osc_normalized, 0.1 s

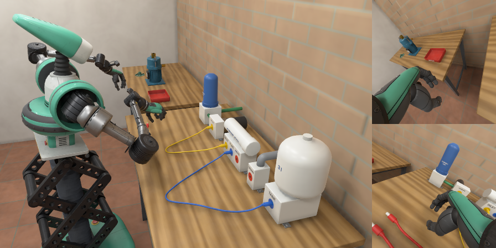R 467 7 92, 20 24 -95, 98 -11 18, 30, tips 15 24 124, 24 69 125, 6 70 125, -10 40 66, -21 39 60. L 423 425 151, 8 -12 -99, -82 -57 0, 30, tips 15 -24 124, 24 -69 125, 6 -69 125, -10 -40 66, -21 -39 60. Base. Camera -134 -1327 793, 45 77 -45, 86 -51 -1

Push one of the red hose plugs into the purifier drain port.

[-0.019, 0.129, -0.037, -0.028, 0.042, -0.089, 0.37, 0.000, 0.000, 0.000, 0.000, 0.000, 0.000, 0.000, 0.000, 0.000, 0.000, 0.000, 0.000, 0.000, 0.000, 0.000, 0.000, 0.000, 0.000, 0.000, 0.000, 0.000, 0.37, 0.000, 0.000, 0.000, 0.000, 0.000, 0.000, 0.000, 0.000, 0.000, 0.000, 0.000, 0.000, 0.000, 0.000, 0.000, 0.000, 0.000, 0.000]
